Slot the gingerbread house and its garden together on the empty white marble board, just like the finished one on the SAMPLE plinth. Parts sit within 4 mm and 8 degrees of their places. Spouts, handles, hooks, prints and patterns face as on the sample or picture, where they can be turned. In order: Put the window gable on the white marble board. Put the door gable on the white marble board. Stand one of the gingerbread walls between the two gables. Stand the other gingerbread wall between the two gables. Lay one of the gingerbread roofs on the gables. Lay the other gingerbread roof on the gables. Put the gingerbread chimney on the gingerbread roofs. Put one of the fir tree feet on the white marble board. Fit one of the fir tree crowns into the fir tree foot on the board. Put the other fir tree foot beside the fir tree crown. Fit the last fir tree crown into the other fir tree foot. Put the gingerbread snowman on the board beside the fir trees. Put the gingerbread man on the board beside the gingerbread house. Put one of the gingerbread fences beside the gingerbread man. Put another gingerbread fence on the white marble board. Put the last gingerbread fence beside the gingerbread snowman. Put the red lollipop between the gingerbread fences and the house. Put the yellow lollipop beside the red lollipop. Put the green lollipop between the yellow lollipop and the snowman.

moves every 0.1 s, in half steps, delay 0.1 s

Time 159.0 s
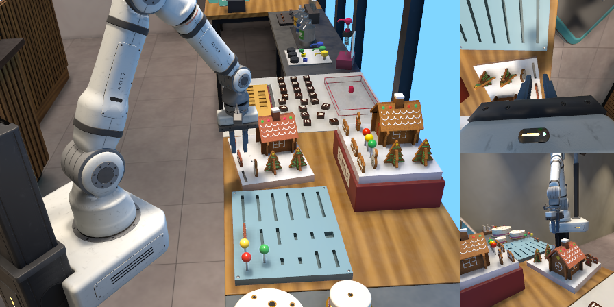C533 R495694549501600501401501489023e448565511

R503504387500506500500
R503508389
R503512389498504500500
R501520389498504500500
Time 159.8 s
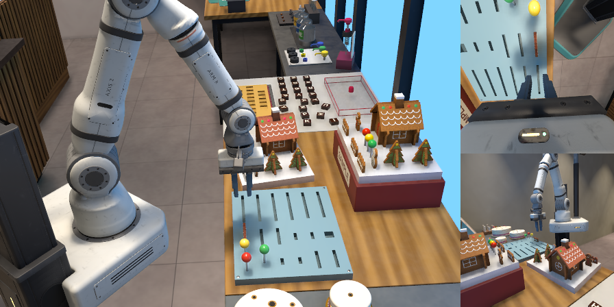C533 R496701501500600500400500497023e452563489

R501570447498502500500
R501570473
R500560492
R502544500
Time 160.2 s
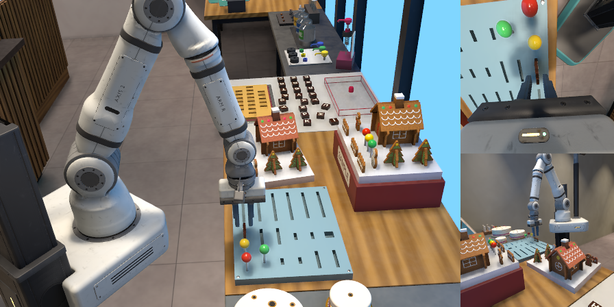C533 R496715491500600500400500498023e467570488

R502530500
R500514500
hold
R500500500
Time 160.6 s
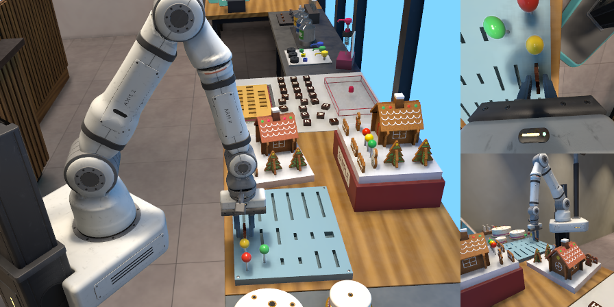C533 R496720491500600500400500498023e471573488

hold
hold
hold
R500500500500500500477
R500502500
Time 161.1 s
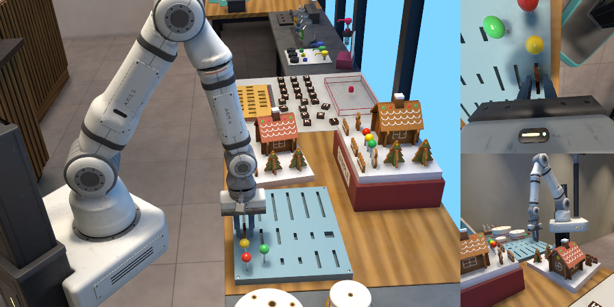C533 R496720491500600500400500498023e471573488

R500504500
hold
hold
hold
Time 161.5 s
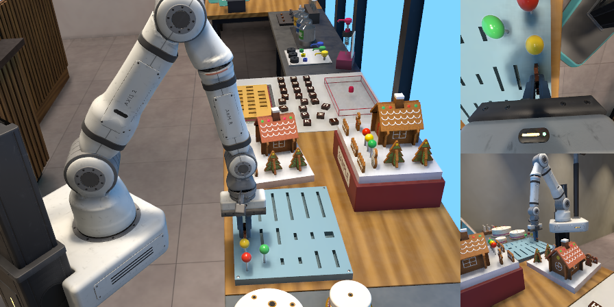C533 R496721491500600500400500498007e471573488

R500472500
R500450500
R500456500
hold
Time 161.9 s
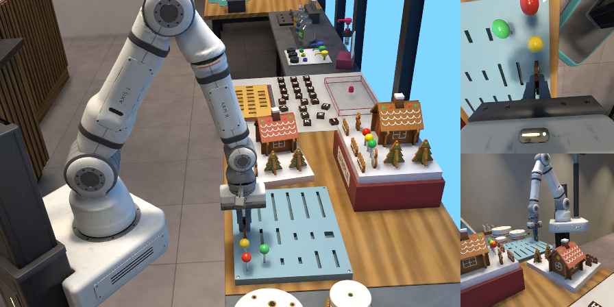C533 R496715491501600500400501498007e466570488

hold
hold
R500482518
R501466543500498500500
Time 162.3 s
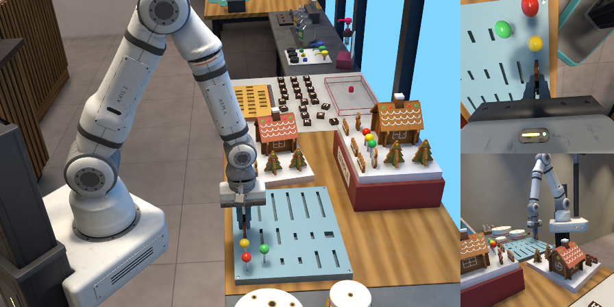C533 R496714491500600500400500498007e464568488

R502462575500496500500
R500472598502494500500
R501484612502492500500
R502492616500492502500
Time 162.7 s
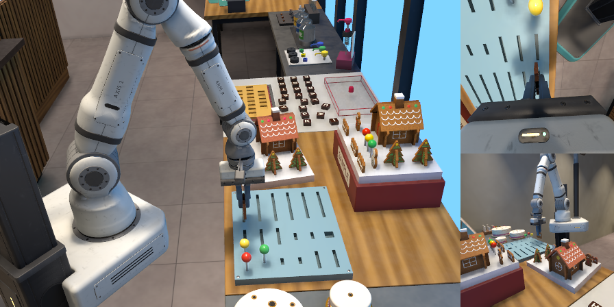C533 R497707511501600499400501494007e457565497

R502496616500492502500
R502500616502492500500
R502506616502494500500
R502510614502494500500
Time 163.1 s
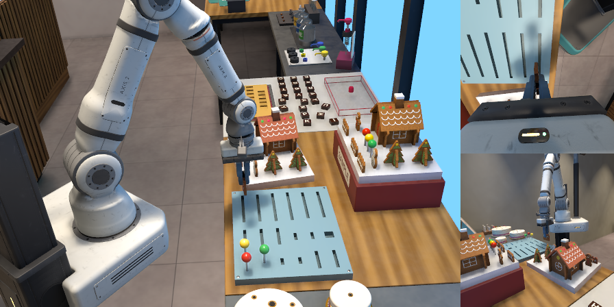C533 R497706532501600499401501489007e456567506

R502516608500494502500
R502518596500494500500
R502524577502494500500
R500526559
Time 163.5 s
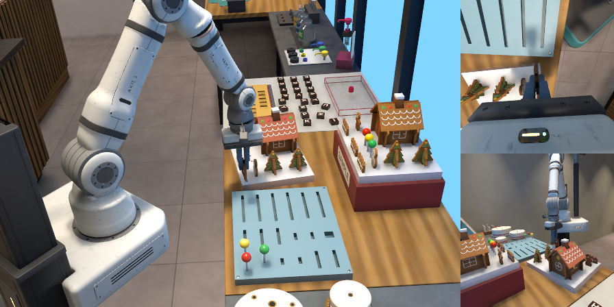C533 R497709553501600499401500485007e458573519

R501524535
R501520516500500500500
R501512504
R500504500
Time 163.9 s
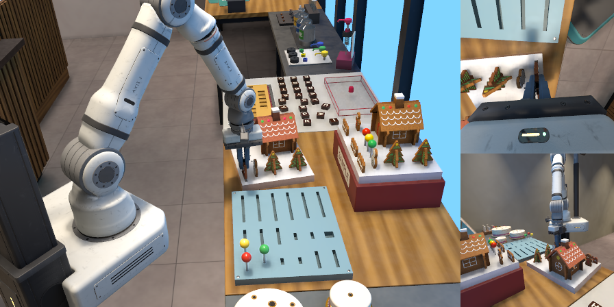C533 R498714559500600499401500484007e460578525

hold
hold
R500502498
R500506498
R500510498
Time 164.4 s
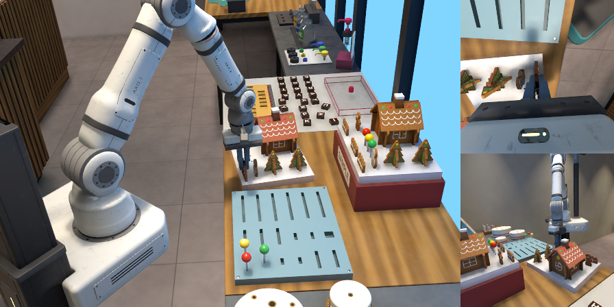C533 R497715559500600499401500484007e461578526

R500512500
R500514500
R500516500
R500516500
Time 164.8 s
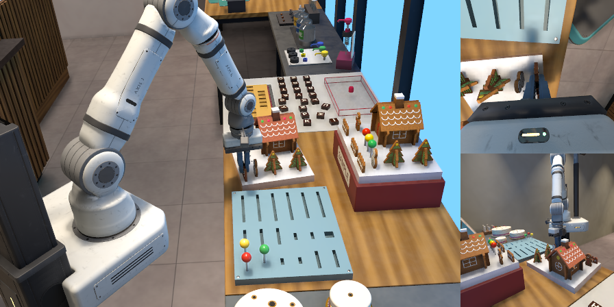C533 R497718559500600499401500484007e462579527

R500514500
R500508500
hold
hold
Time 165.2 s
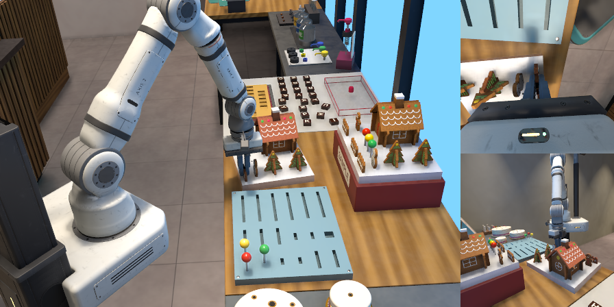C533 R498720559500600499401500484007e463581528

R500502500500500500510
hold
hold
hold
hold
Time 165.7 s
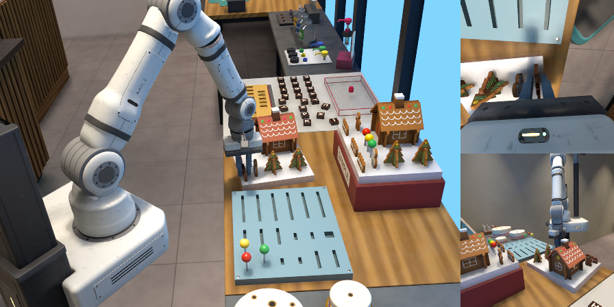C533 R498720559500600499401500484017e464581528

hold
R500498500
hold
hold
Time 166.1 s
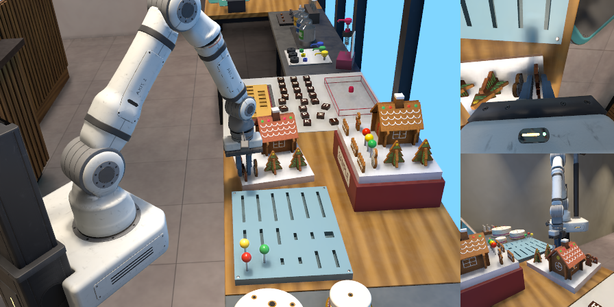C533 R498720559500600499401500484017e463581528

hold
hold
R500464500
R500426498
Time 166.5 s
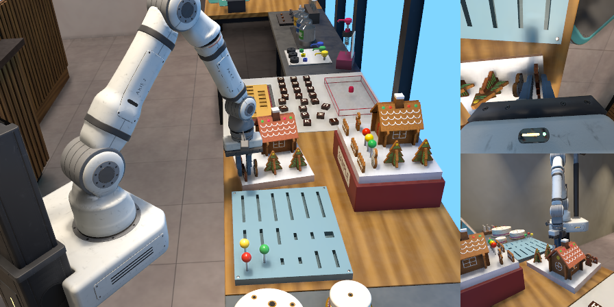C533 R498720559500600499401500484017e463581528

R498400490
R499396478500502500522
R501402457500504500500
R499412435500506500500
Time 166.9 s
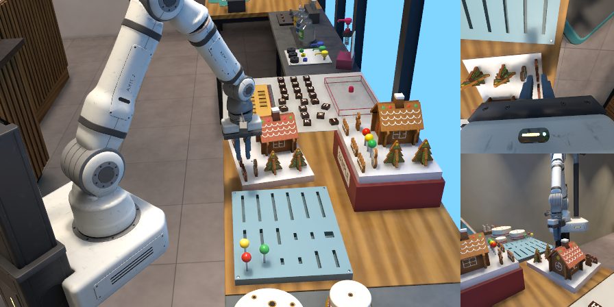C533 R498699556501600500401501485023e452568515

R498432415
R499452400500504502500
R500470392498504502500
R499482388498504500500
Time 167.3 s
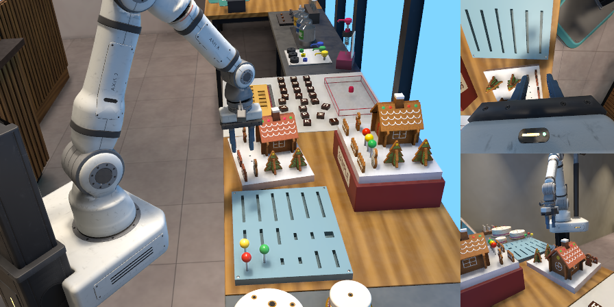C533 R497687541501600500401501488039e445562504

R498494386498504500500
R500502385500506500500
R500510385
R498514386498504500500
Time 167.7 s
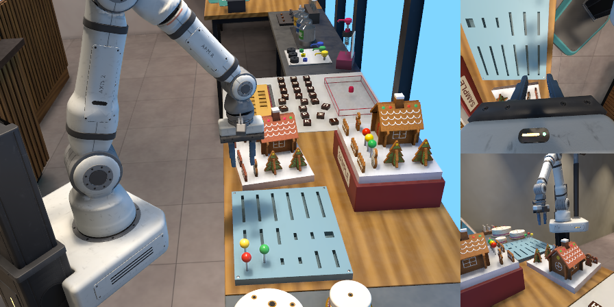C533 R497685517500600500400500491039e439558493

R499520388498504500500
R501526387498504498500
R501532387498504498500
R499534390498504500500
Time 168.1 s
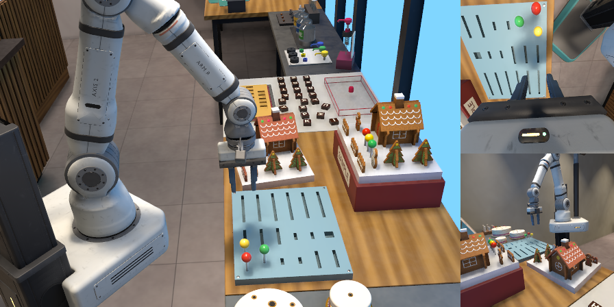C533 R497689494500600501400500494039e440558485

R500540392498504500500
R501546396498504500500
R501554410
R501562428500502500500
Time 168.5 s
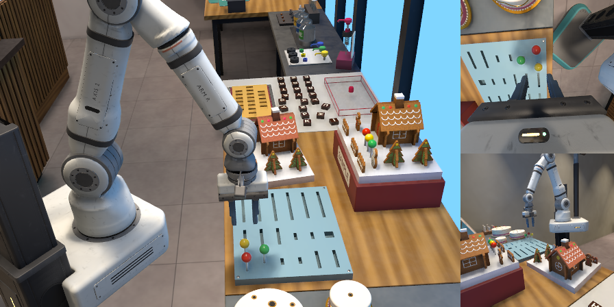C533 R496697472500600500400500497039e447560478

R502564459
R501560484
R500546498498500498500
R500532500
